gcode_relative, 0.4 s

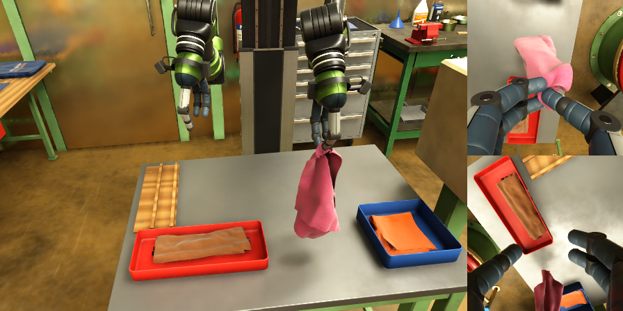R 647 -212 1202, 0 0 -100, -97 26 0, 49, tips 0 -34 145, 12 33 147, -12 33 146. L 750 71 1185, 9 1 -100, 99 14 9, 0, tips 0 5 142, 12 -7 145, -12 -7 145. Base. Camera 1372 -87 1560, -84 -5 -54, -3 100 -4

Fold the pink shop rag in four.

T1 G91 G1 X-9.5 Y-0.7 Z-6.4 A0.0 B-0.9 C0.5 S49.8
T2 G91 G1 X-18.2 Y1.0 Z35.1 A-0.1 B-1.6 C0.1 S0.0
